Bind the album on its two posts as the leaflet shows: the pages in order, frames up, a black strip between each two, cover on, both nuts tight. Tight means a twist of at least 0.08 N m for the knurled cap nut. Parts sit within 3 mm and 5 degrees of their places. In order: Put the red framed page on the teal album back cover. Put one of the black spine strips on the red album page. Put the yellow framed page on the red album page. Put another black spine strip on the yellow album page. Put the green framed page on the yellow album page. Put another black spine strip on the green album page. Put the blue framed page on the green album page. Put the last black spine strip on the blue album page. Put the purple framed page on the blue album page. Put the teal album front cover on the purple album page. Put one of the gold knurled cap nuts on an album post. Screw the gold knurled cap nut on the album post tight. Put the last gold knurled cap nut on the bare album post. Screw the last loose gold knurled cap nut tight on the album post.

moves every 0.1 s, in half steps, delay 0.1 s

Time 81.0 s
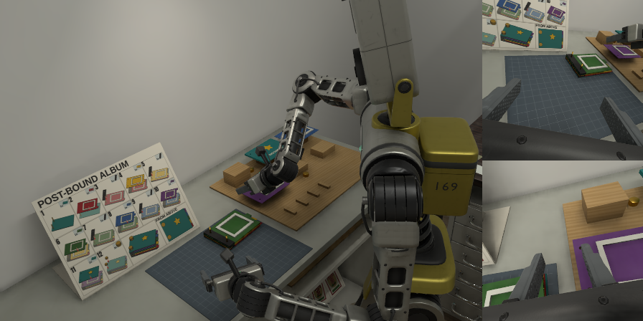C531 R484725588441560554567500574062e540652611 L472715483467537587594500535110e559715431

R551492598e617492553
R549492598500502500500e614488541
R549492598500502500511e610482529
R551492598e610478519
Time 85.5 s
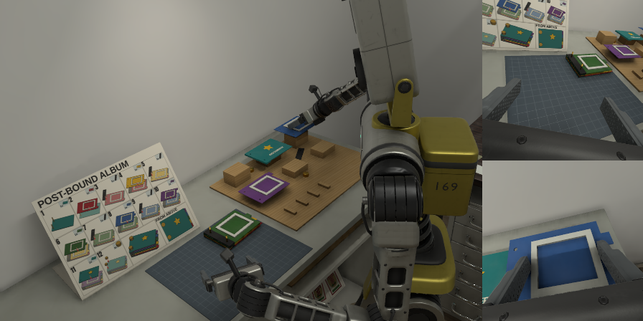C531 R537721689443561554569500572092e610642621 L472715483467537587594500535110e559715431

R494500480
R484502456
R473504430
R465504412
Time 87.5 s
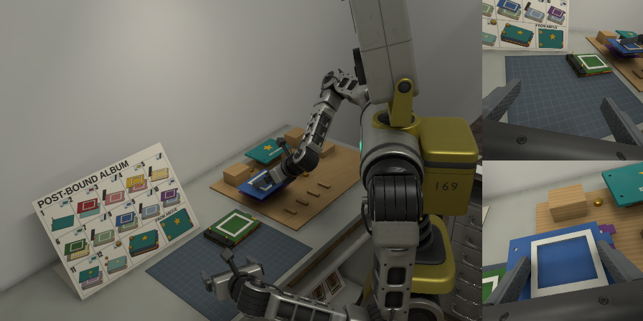C531 R499725593441561553567500574092e564656622 L472715483467537587594500535110e559715431

R459504398
R461504398e409536433
R463506402498498500500
R465508412
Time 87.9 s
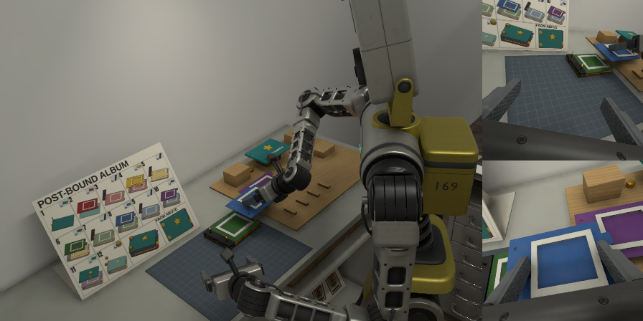C531 R490725571440561552566500575092e543665609 L472715483467537587594500535110e559715431

R477516442
R488520472
R496516492500498500500
R500506498
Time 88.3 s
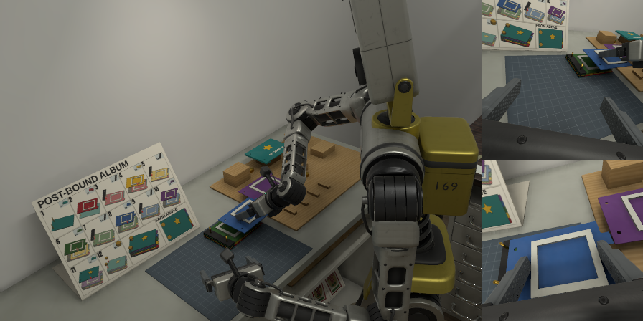C531 R486729560440561552566500575092e534671598 L472715483467537587594500535110e559715431

hold
R500500500
R496500500
R480500496
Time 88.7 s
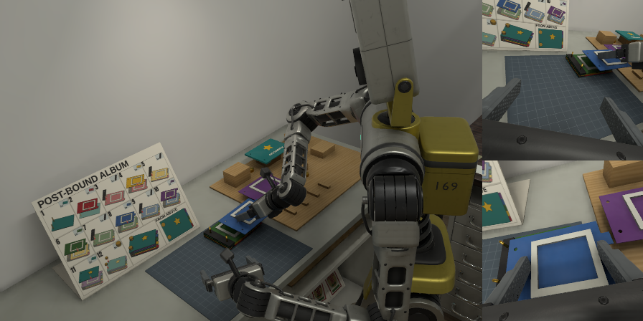C531 R486729560440561551565500576092e534671598 L472715483467537587594500535110e559715431

R462500492
R450500488
R448502486
R464506490
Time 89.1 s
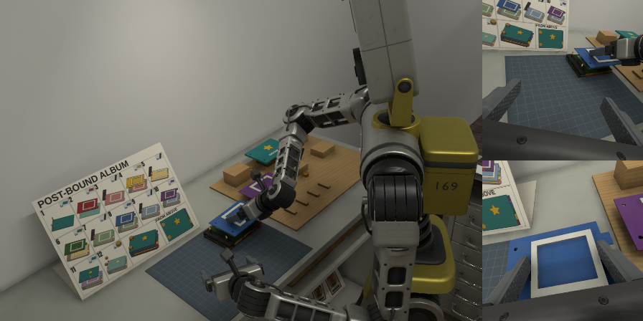C531 R477729558440561552566500576092e531671595 L472715483467537587594500535110e559715431

R484510496
R496514500
R500518500
R500518500
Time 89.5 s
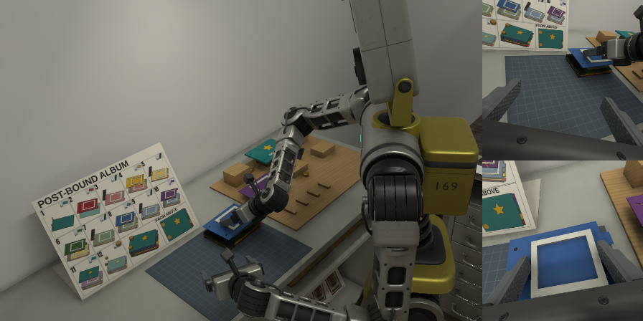C531 R473731558440561551565500576092e529672593 L472715483467537587594500535110e559715431

R500514500
R500508500
hold
R502500500500502500500
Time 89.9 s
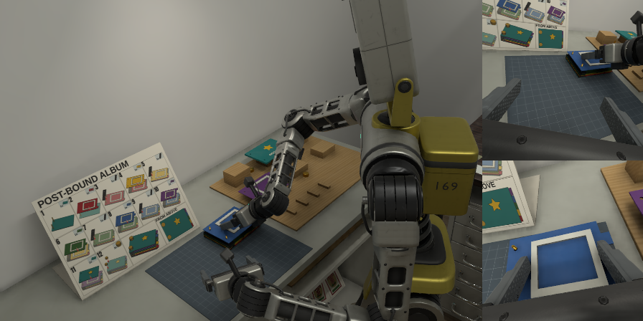C531 R473735558440561551565500576092e529673592 L472715483467537587594500535110e559715431

R502500500
hold
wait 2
R498510500
R498518502500498500514
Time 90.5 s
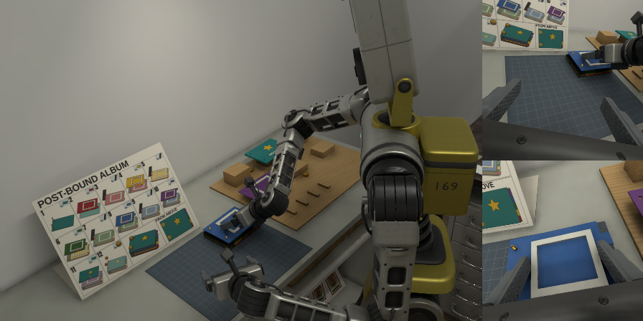C531 R474735558440561552566500575092e529673592 L472715483467537587594500535110e559715431

R500514500500498500508
hold
R500500500
hold
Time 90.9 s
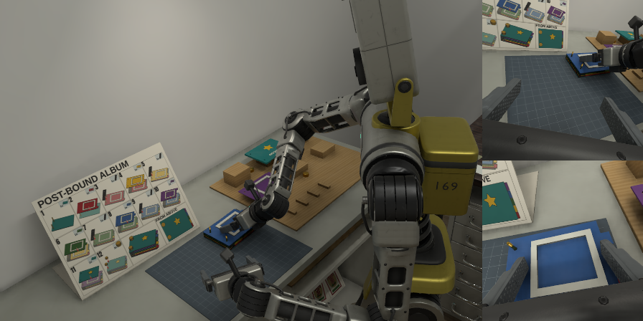C531 R473737558440561551565500576100e530674591 L472715483467537587594500535110e559715431

hold
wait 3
R500480500
R502460504500502500500
R512454522498508500500
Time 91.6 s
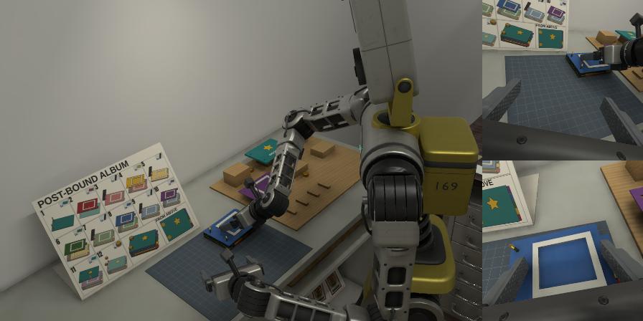C531 R473734558440561551565501576100e530674592 L472715483467537587594500535110e559715431

R528460546498516498490e514474536
R541476570498522498500e526478546
R551494586498528500500
R557504591498530500500
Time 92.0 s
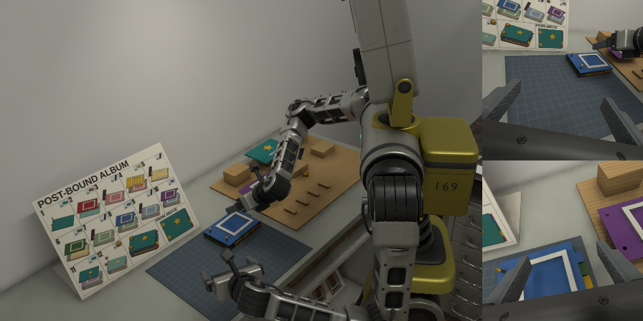C531 R480727569448563558575501567090e533669599 L472715483467537587594500535110e559715431

R557504591498530498487
R557504591496532498500
R557504591496532498500
R557504591498530498500
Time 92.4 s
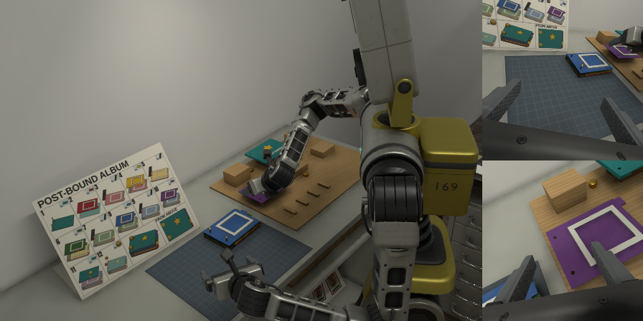C531 R493728589463565567588502547077e545667610 L472715483467537587594500535110e559715431

R557504589498530498487
R557506589496530498500e556474533
R557504589496530498500e556472529
R557502589498530500500e556472525
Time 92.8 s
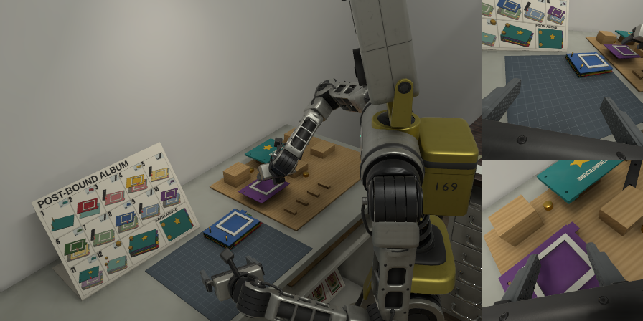C531 R505729609479567571597502526064e558662618 L472715483467537587594500535110e559715431

R559504587498530498486
R557504587498532498500
R557504587496532498488
R557504587496530500500
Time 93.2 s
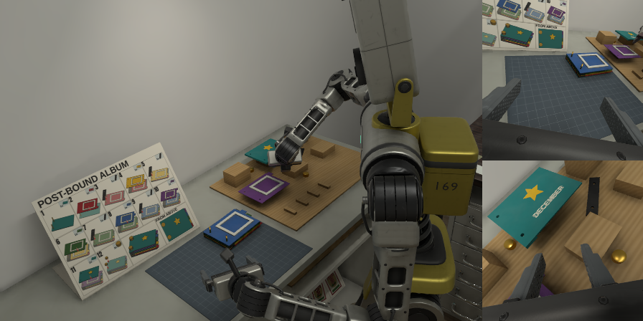C531 R518730629497568573600501502039e570657623 L472715483467537587594500535110e559715431

R557504585498528500500
R553508580498528498500
R545512570496524498500
R528520542498514500500
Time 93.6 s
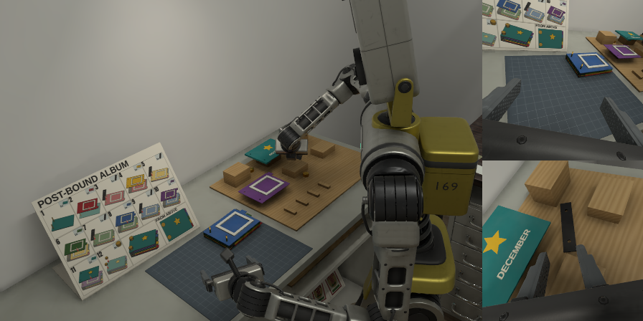C531 R530732647513570570598500481038e579653625 L472715483467537587594500535110e559715431

R512524516500506500500
R502518502
hold
R500500500
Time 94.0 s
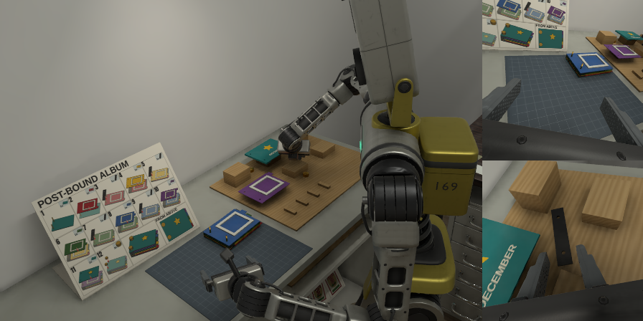C531 R533735651517571569597500476038e580653625 L472715483467537587594500535110e559715431

hold
R500502502
R500510506500502500500
R500520510500504500500
R502524514
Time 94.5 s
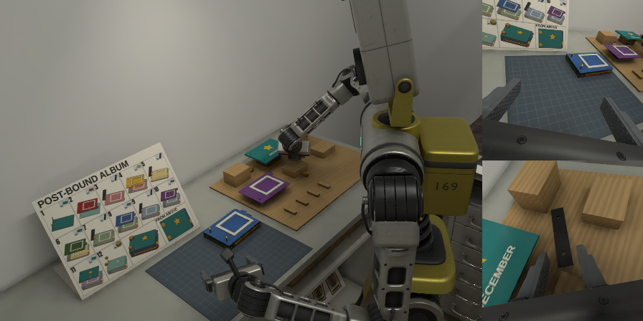C531 R533737652517570569597500476038e580654625 L472715483467537587594500535110e559715431

R502522514500502500500
R502518510
R500512506
R500506502
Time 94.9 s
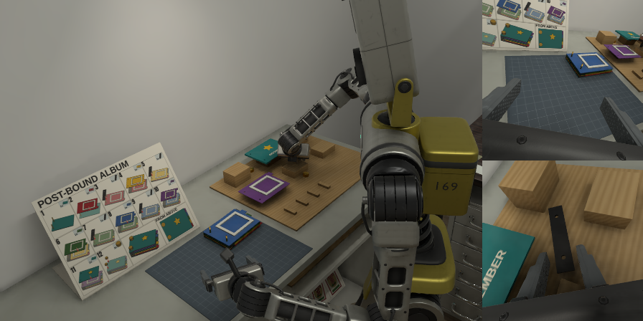C531 R533741654518570569597500474038e578656624 L472715483467537587594500535110e559715431

hold
hold
R500500500500500500472
hold
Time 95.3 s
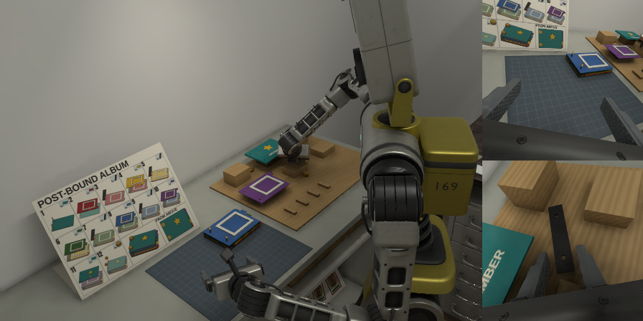C531 R533742654518570569597500474037e577656624 L472715483467537587594500535110e559715431

hold
hold
R500498500
R500484500
R500468500
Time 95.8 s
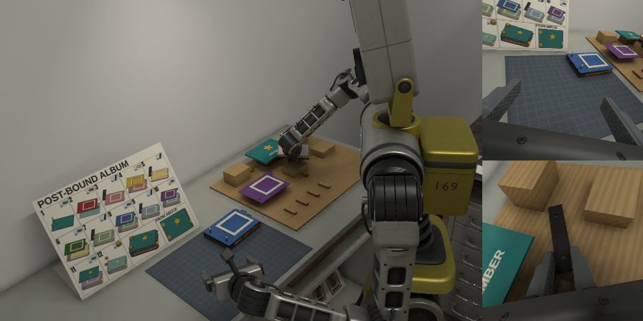C531 R533741654518570569597500474023e578656624 L472715483467537587594500535110e559715431

R500464500
R500470502
R500484500
R500494500
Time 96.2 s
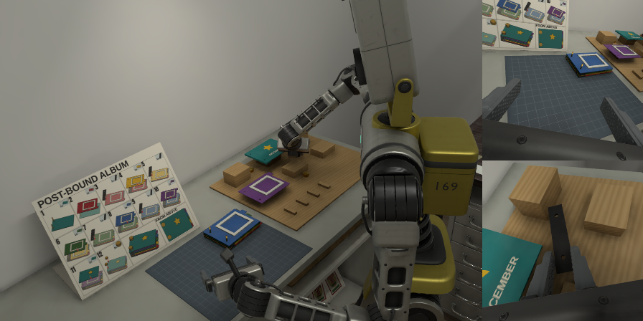C531 R533735654518571569597500474023e580653625 L472715483467537587594500535110e559715431

hold
hold
R496494482500502500500
R492488458500504500500
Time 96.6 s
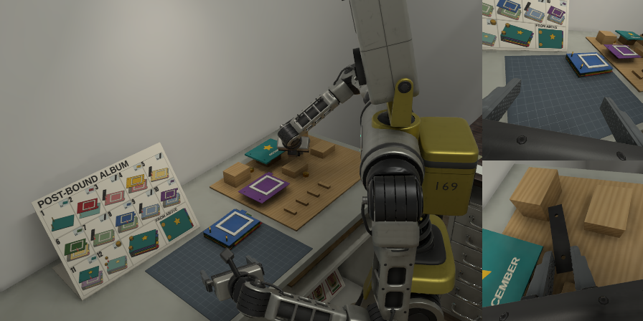C531 R533734654519570569597500474023e581653625 L472715483467537587594500535110e559715431

R483482434500504500500
R475478416e466506496
R467478406500496500500
R461482406500488500500
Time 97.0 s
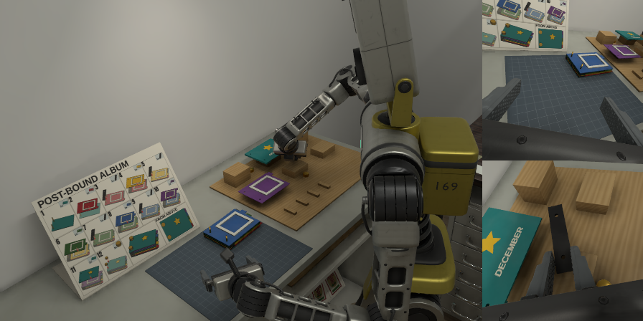C531 R529730638519571568596501473023e577654625 L472715483467537587594500535110e559715431

R455490406500482498500
R449494408500476498500
R443496409500470500500
R441498409500468500500
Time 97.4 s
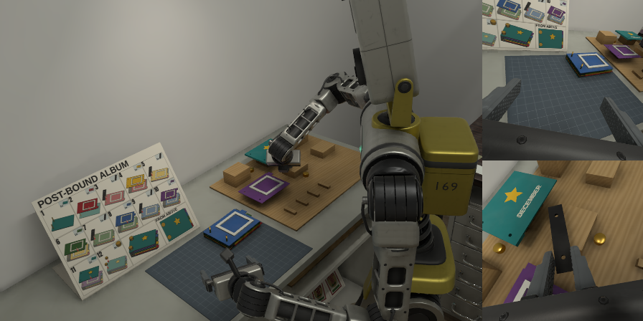C531 R518728618509570570599500488023e566658622 L472715483467537587594500535110e559715431

R441498409500468500500e434518471
R441498409500468500500
R443500409500468500500
R443500409500468500500
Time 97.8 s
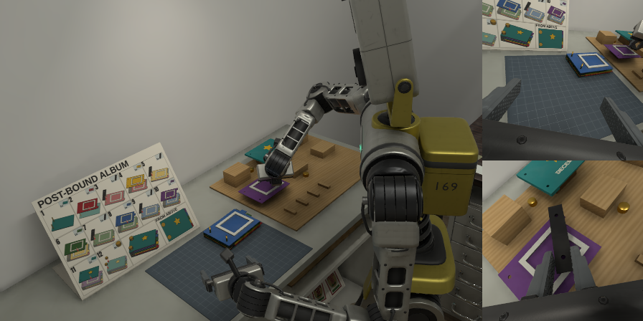C531 R507727600493570571600500510023e551663615 L472715483467537587594500535110e559715431

R441500409498466500500
R441498407498466500500
R443498407500468500500
R443498407500468502500
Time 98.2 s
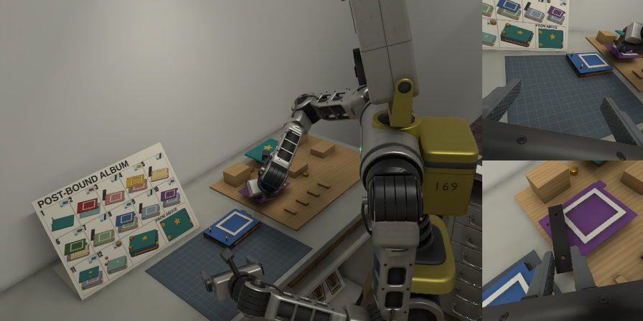C531 R493727577474571566593500537023e538667605 L472715483467537587594500535110e559715431

R441498407500466502500e447498442
R441498407500466500500
R443498405498468500500
R445500405498468500500
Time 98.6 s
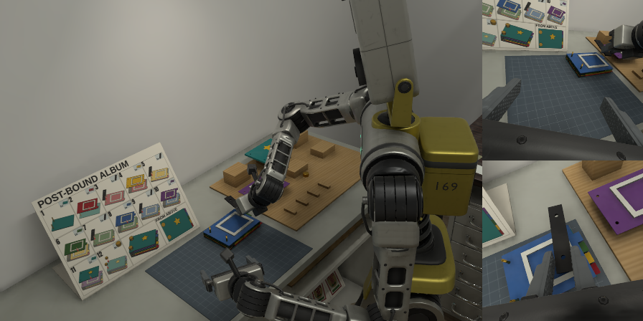C531 R480726557459570558581499558023e527668592 L472715483467537587594500535110e559715431

R447502410500468500500
R453508422500472500500
R472518450498482500500
R490524480
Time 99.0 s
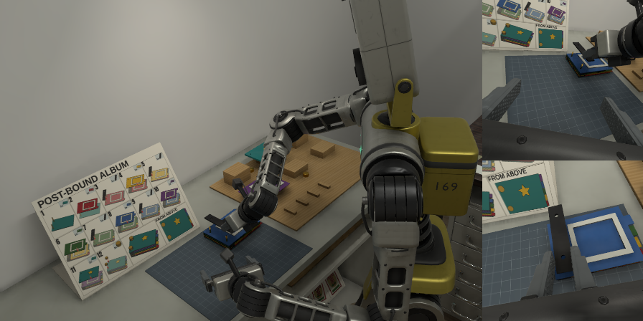C531 R469728538448571548567499574023e519668579 L472715483467537587594500535110e559715431

R498518496
hold
hold
hold
R500506502
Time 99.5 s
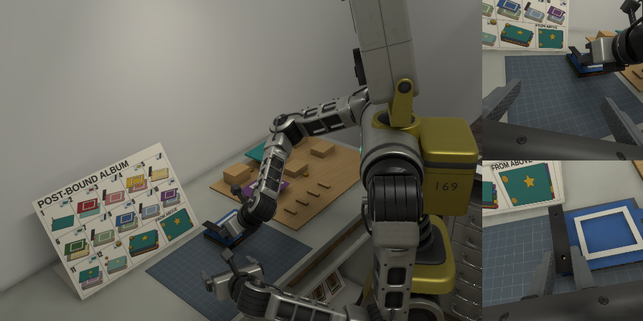C531 R468731537447571546566500575023e519670577 L472715483467537587594500535110e559715431

R500512500
R500516500
R500516500
R500514500
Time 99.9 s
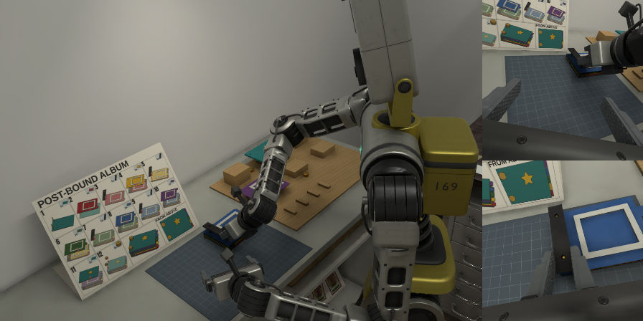C531 R468733537447571546566500575023e520671576 L472715483467537587594500535110e559715431

R500512500500498500500
R500508500
hold
hold
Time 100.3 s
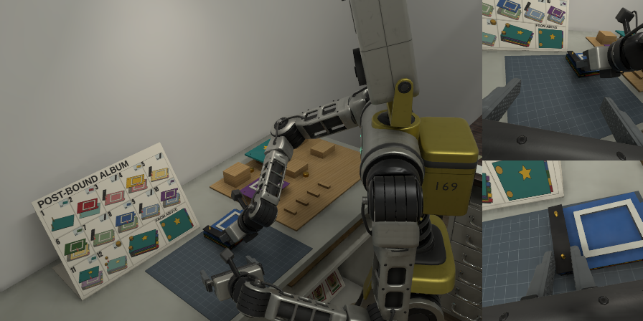C531 R468735537447571546565500576023e520672576 L472715483467537587594500535110e559715431

hold
R500508500
R500514500500502500514
R500512500500500500508
hold
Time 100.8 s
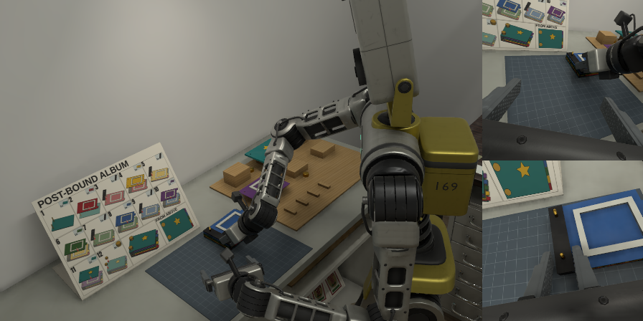C531 R468737537447571546566500575037e520673576 L472715483467537587594500535110e559715431

hold
hold
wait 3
R500480500
R502460506500502500508
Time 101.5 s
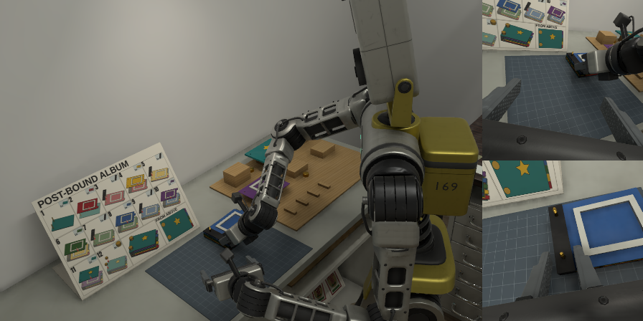C531 R468737537447571546565500576031e520673576 L472715483467537587594500535110e559715431

R512454526
R524460552502500502519
R535472574e525472570
R543486588502502502530
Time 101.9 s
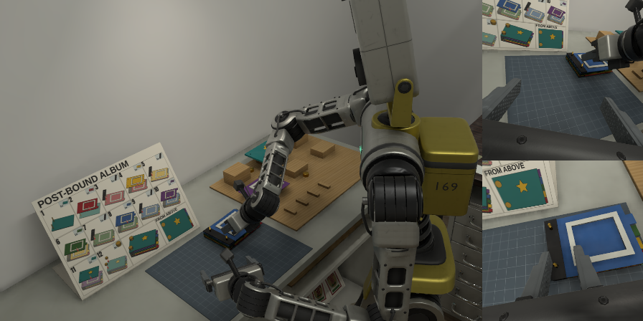C531 R471729543446570547566500575031e522668583 L472715483467537587594500535110e559715431

R543492594504504502500
R545492594504504502524
R545492592502502504500
R543492594502502504512
